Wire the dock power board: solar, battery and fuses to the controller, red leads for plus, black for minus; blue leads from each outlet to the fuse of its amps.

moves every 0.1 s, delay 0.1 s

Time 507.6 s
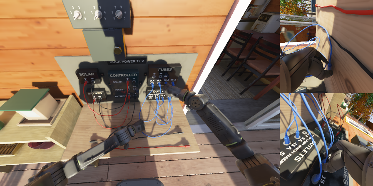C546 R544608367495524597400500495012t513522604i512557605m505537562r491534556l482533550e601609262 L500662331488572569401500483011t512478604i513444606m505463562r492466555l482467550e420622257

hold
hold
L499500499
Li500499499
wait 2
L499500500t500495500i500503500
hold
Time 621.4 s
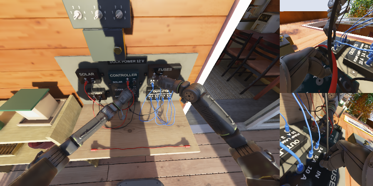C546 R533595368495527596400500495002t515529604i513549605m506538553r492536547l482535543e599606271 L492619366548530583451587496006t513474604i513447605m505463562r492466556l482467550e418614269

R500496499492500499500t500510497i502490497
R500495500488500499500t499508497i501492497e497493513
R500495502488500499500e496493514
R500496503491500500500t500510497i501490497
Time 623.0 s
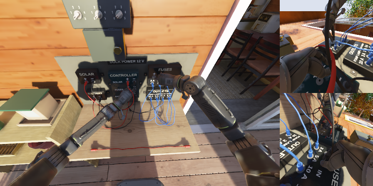C546 R533595369495541591400500495000t513528604i514544605m505537562r492534556l482533550e598603276 L492619366548530583451587496006t513474604i513447605m505463562r492466556l482467550e418614269

Rt501510497i501493497l500500498
Rm500500497r500500497
Rm500500497l501500498 L500499499
Rt501507498r500500498l501500498
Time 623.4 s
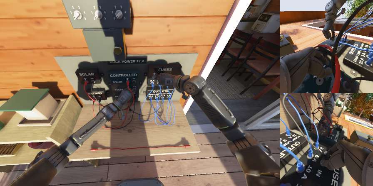C546 R533595369495541591400500495000t513532603i514542604m505537560r492534553l482533548e598603276 L492619366547530583451587496006t513474604i513447605m505463562r492466556l482467550e418614269

Rt501508498i501494498m501500497r500500498
Ri501493497r500500498l500500498
Rm500500497r500500498l500500498
Rt501509497i502492497r500500498
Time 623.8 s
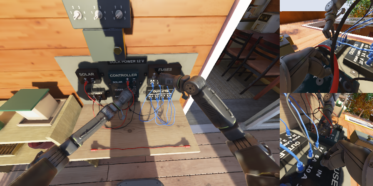C546 R533595369495541591400500495000t513533604i514542604m506537557r492534551l483533546e598603276 L492619366547530583451587496006t513474604i513447605m505463562r492466556l482467550e418614269

Ri501492497m500500498r500500498l500500498
Rt501510496i501491496m500500498r500501498l500501499
Ri501490496m500501498l500501499
Rt501511496
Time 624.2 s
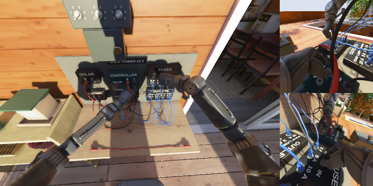C546 R533595369495541591400500495000t513533604i514542604m505537554r492534548l482534544e598603276 L492619366548530583451587496006t513474604i513447605m505463562r492466556l482467550e418614269

Ri502490495r500501499l500501499
Rt502512496i502489495
hold
Rt502513495i502489495r499501499
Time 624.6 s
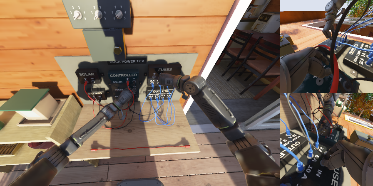C546 R533595369495541591400500495000t512533603i514541604m505538553r492535547l482535543e598603276 L492619366548530583451587496006t513474604i513447605m505463562r492466556l482467550e418614269

hold
Rt502513495i502488494 L499499498t500505500i500496500
Rt502513495i501487494 L496499497t500509500i500491500
Rt502514495 L490498493
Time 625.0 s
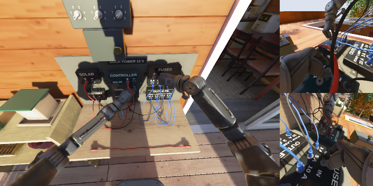C546 R533595369495541591400500495000t512533603i515541604m505538553r491536547l482535543e598603276 L492619366548530583451587496009t512476605i513446605m505463563r492466556l482467550e418614269

Ri502487494 L479497486
Rt502514494i502486493 L469495479
Rt503515494i502485493 L460493471
L456490465
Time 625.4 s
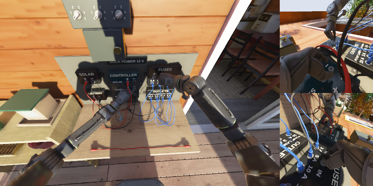C546 R533595369495541591400500495000t512534603i514541604m505538553r491536547l482535543e598603276 L486618362547531583451587496019t512483604i513439605m505463562r492466556l482467550e411613264

Ri503485492 L456489460499499501500
Rt503516493i503484492 L460486455498497502500
Rt503517493i503484492 L467483451495493506500
Rt504517493 L477481447492489509500
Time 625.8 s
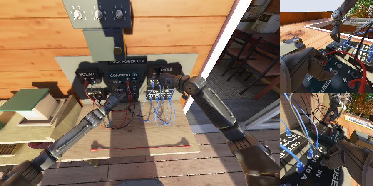C546 R533595369495541591400500495000t512534603i515541604m505538553r491536547l482535543e598603276 L474616352546532583450586495019t512483604i513438605m505463562r492466556l482467550e401611254

Ri503483491 L489480444490486512500
Rt504518492 L504482445488483514500
L521486450488482515500
L534493460487481516500
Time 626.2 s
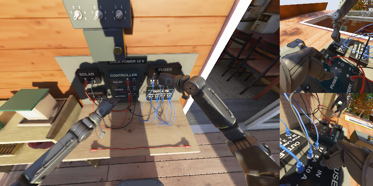C546 R533595370495541591400500495000t512534603i515541604m505538553r491536547l482535543e598603277 L469611337532544584443580480019t512483604i513438605m505463562r492466556l482467550e399614235

L544502474487480516500
Rt505517492 L548510487486480516500
L547516499486480515500e597527504
L543518507486481515500e579516518
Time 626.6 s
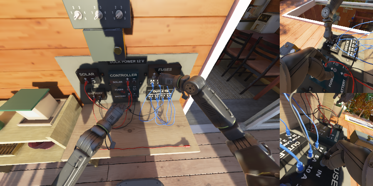C546 R533595370495541591400500495000t511534603i515541604m505538553r491536547l482535543e598603277 L480611327506558581437565458019t512483604i513438605m505463562r492466556l482467550e424628224

L535517510486481515500e560508529
L527514509487482514500e544504533
L518509507489485512500e529501533
L511504504492488509500e517499528
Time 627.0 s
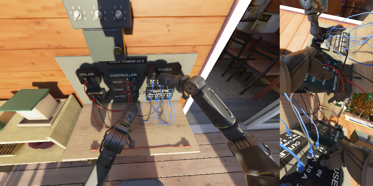C546 R533595370495541591400500495000t512534603i515541604m505538553r491536547l482535543e597603277 L491617329481568570438547437019t512483604i513438605m505463562r492466556l482467550e446632230

L505501501495493506500e508499520
L502500500
hold
hold
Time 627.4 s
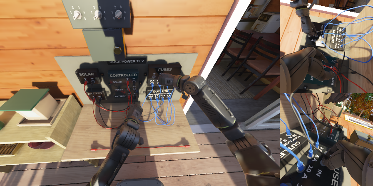C546 R533595370495541591400500495000t512534603i515541604m505538553r491536547l482535543e597603277 L493618330468571563442538428019t512483604i513438605m505463562r492466556l482467550e450632237

hold
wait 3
Rt505518493 L498500499
hold
hold
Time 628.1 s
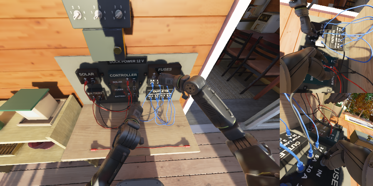C546 R533595370495541591400500495000t512534603i515541604m505538553r491536547l482535543e597603277 L494618330468571563441537428019t512483604i513438605m505463562r492466556l482467550e450632237

Rt505518492
hold
hold
L498505499e494500501
L498511499e488500501
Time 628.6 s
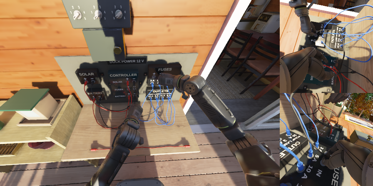C546 R533595370495541591400500495000t512534603i515541604m505538553r491536547l482535543e597603277 L493619330468571563441537428019t512483604i513438605m505463562r492466556l482467550e450632237

L496518500e479499503
L495524501e474498505
L495526504e471497509
L495527507e472496513
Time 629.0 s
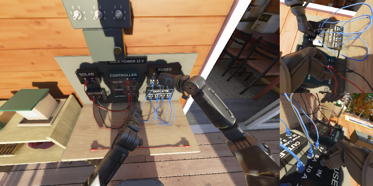C546 R533595370495541591400500495000t512534603i515541604m505538553r491536547l482535543e597603277 L492625330468571563442537428019t512483604i513438605m505463562r492466556l482467550e443631238

L495522508e476496515
L496517508e482496513
Rt506518492 L497510505e488497510
hold
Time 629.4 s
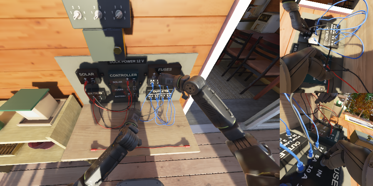C546 R533595370495541591400500495000t512534603i515541604m505538553r491536547l482535543e597603277 L491631333468571563442537428019t512483604i513438605m505463562r492466556l482467550e437630242

hold
Rt505518492
hold
Ri503483492
Lt500497500i499503500
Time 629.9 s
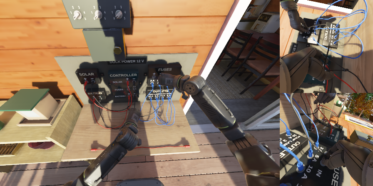C546 R533595370495541591400500495000t513534603i515541605m505538553r491536547l482535543e597603277 L491632333468571563442537428019t512483604i513438605m505463562r492466556l482467550e436630243

Ri503483491 Lt500494500i499505500
Ri504482491 Li500505500
Lt500495500i500506500
Rt504519492 Lt500496500i500506500
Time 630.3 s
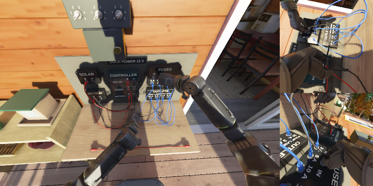C546 R533595370495541591400500495000t513534604i514541605m505538553r491536547l482535543e597603277 L491632333468571563442537428011t513477604i513444606m505463562r492466556l482467550e436630243

Lt500496500i500506500
Lt500496500i501506500
Lt500496500i501506500
Lt500496500i501506500
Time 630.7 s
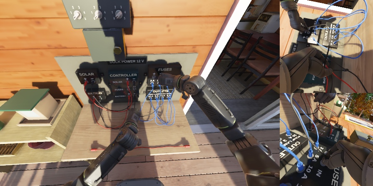C546 R533595370495541591400500495000t513534604i514541605m505538553r491536547l482535543e597603277 L491632333468571563442537428004t513473605i513450606m505463562r492466556l482467550e436630243

Lt500495500i501506500
Lt500495500i501505499
Lt500495500i500504499
Lt500495500
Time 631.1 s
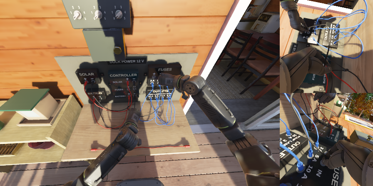C546 R533595370495541591400500495000t513534604i514541605m505538553r491536547l482535543e597603277 L491632333468571563442537428000t513467605i514457605m505463562r492466556l482467550e436630243

Lt500496499i500505499
Lt501490496i502511496m501500498r500500498l500500498
Lt501492497i502510496m501500497r500500497
Lt502486495i503514494l500500498
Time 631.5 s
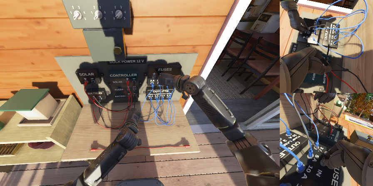C546 R533595370495541591400500495000t513534604i514541605m505538553r491536547l482535543e597603277 L491632333468571563442537428000t512467605i515460605m505463561r492466554l482467548e436630243

Lt502481493i503516492m500500497r500500498l500500498
Li503515493m500500497r500500498
Lr500500498l501499498
Lm500500497r500500498l501499498
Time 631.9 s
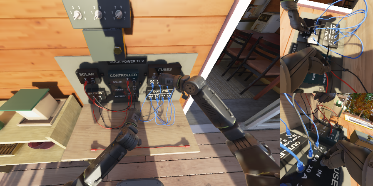C546 R533595370495541591400500495000t513534604i514541605m505538553r491536547l482535543e597603277 L491632333468571563442537428000t510465605i514459605m506463557r492467552l482467547e436630243

Lr500500498
Lm500500498r500500498l500500498
Lm500500498r500500498
Lr500499498
Lm500499498l500499499
hold
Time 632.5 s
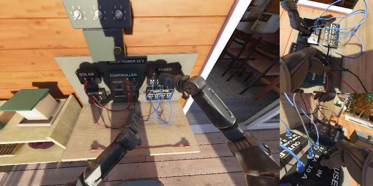C546 R533595370495541591400500495000t513534604i514541605m505538553r491536547l482535543e597603277 L491632333468571563442537428000t510465605i514460605m506463553r492466548l482466543e436630243

Lr500499499
R499499498 L499498499
R500499497t504518492 L499496499500501499500
R500498496499500501500 L498491499500503497500r499499499
R501497494498501502500 L497485498499506496500
R501496492497501503500 L495478497499509494500
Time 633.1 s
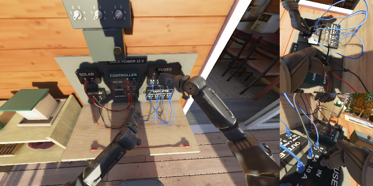C546 R533595369495541591400499495000t512534604i514541605m505538553r491536547l482535543e598603276 L491631333470572563441538429000t510465605i514460605m506462553r492465547l482465543e436630243

R502496489496501503500 L494471496499511493500r500499500
R502495487495501504500 L493465497499513491500
R503495485495502504500 L492460498498515490500
R504494483494502505500 L492457500498516489500
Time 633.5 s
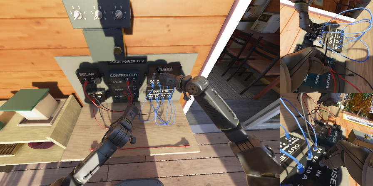C546 R534594366495545589400495496000t512534604i514541605m505538553r491536547l482535543e599603275 L490622333483574565436542435000t510465605i514460605m506462553r491464547l482465543e429628246

R505494481493502506500 L491455503498516489500
R505494478492502507500 L490454506498516489500
R505496477492503507500 L490454508498515490500
R506496476492503507500 L490455510498515490500
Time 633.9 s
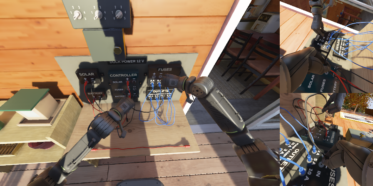C546 R536592360493551586401489499000t512534604i514541605m505538553r491536547l482535543e601603272 L488609334502577564431548445000t510465605i514460605m506462553r491464547l482465543e419623253

R505498476492503506500 L491456512498514490500
R505498477492502506500 L491456513498514490500
R505499478493502505500 L492456514498514490500
R504500480494502505500e505503487 L492457514498514491500
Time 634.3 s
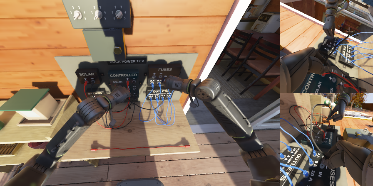C546 R537592353492558581402482503000t512534604i514541605m505538553r491536547l482535543e605603267 L486595338521577560429554456000t510465604i514460605m506462553r491464547l482465543e408612264

R504500482495502505500 L493457514498513491500
R503500484495501504500 L494460514498512492500
R503500485496501504500 L495463513498511492500
R503500487496501503500 L496466512499510493500
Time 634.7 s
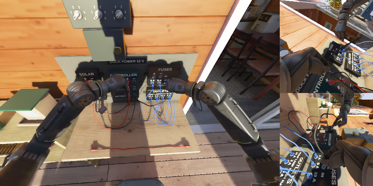C546 R539592348491562578403477506000t512534604i514541605m505538553r491536547l482535543e607603263 L484582343535576555428559464000t510465604i514460605m506462553r491464547l482465543e404603272

R502500488497501503500 L496471510499508493500
R502500490497501502500 L497476508500507495500
R501500492 L497481506500505496500
R501500494498500501500 L498487504500504497500
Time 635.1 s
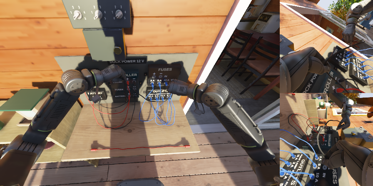C546 R539592345490564576403475508000t512534604i514541605m505538553r491536547l482535543e608603261 L484575345543574551429563468000t510465604i514460605m506462553r491464547l482465543e403599275

L499491502
R501499497
hold
R500499498
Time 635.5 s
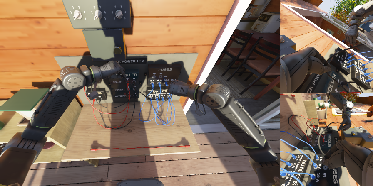C546 R539592344489565575404474508000t512534604i514541605m505538553r491536547l482535543e608603260 L484572346546574550429564470000t510465604i514460605m506462553r491464547l482465543e403597276

hold
hold
hold
hold
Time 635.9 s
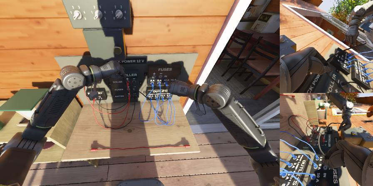C546 R539592344489565575404474508000t512534604i514541605m505538553r491536547l482535543e608603260 L484572346546573550430564470000t510465604i514460605m506462553r491464547l482465543e403597277

hold
hold
hold
hold
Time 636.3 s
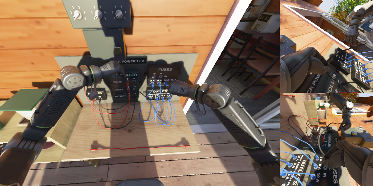C546 R539592344489565575404474508000t512534604i514541605m505538553r491536547l482535543e608603260 L484572346546573550429564470000t510465604i514460605m506462553r491464547l482465543e403597277

hold
hold
hold
hold
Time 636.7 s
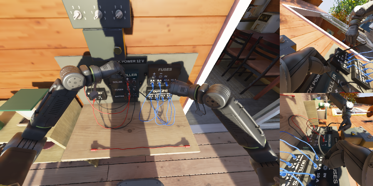C546 R539592344489565575404474508000t512534604i514541605m505538553r491536547l482535543e608603260 L484572346546573550429564470000t510465604i514460605m506462553r491464547l482465543e403597277

hold
hold
hold
hold
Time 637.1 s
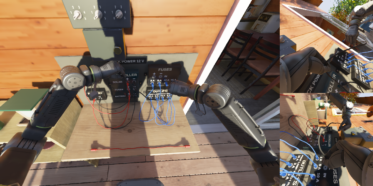C546 R539592344489565575404474508000t512534604i514541605m505538553r491536547l482535543e608603260 L484572346546573550429564470000t510465604i514460605m506462553r491464547l482465543e403597277

hold
hold
hold
hold
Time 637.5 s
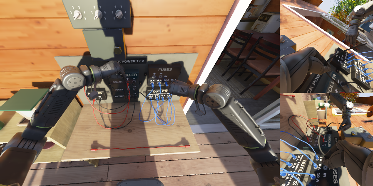C546 R539592344489565575404474508000t512534604i514541605m505538553r491536547l482535543e608603260 L484572346546573550429564470000t510465604i514460605m506462553r491464547l482465543e403597277

hold
hold
hold
hold
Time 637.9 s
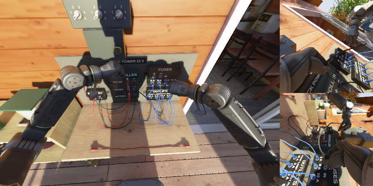C546 R539592344489565575404474508000t512534604i514541605m505538553r491536547l482535543e608603260 L484572346546573550429564470000t510465604i514460605m506462553r491464547l482465543e403597277

hold
hold
hold
hold
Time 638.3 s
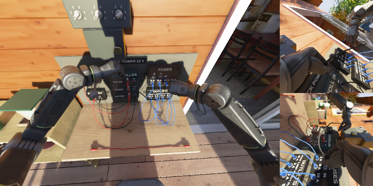C546 R539592344489565575404474508000t512534604i514541605m505538553r491536547l482535543e608603260 L484572346546573550429564470000t510465604i514460605m506462553r491464547l482465543e403597277

hold
hold
R499500498 L499499497
R499501497500501501500 L498499495
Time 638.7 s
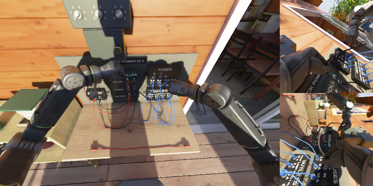C546 R539592344489565575404474508000t512534604i514541605m505538553r491536547l482535543e608603260 L484572346546573550429564470000t510465604i514460605m506462553r491464547l482465543e403597277

R497502496499501501500 L496498491
R496504494 L493498486499501500500
R495506492498501502500i504481490 L489497480499501499500
R493508489498502502500 L485497475
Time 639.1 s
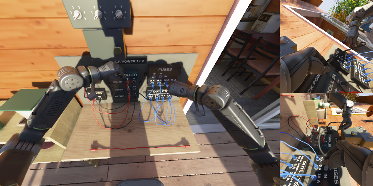C546 R538594342489566575404473509000t512534604i514541605m505538553r491536547l482535543e608604259 L482572343546574549429564470000t510465604i514460605m506462553r491464547l482465543e401597274

R491510487497502503500 L482496470499501498500
R489513484497502504500i504482491 L480497466
R488515483496503504500 L478500464499502499500
R487517482496503504500 L477505463499502499500
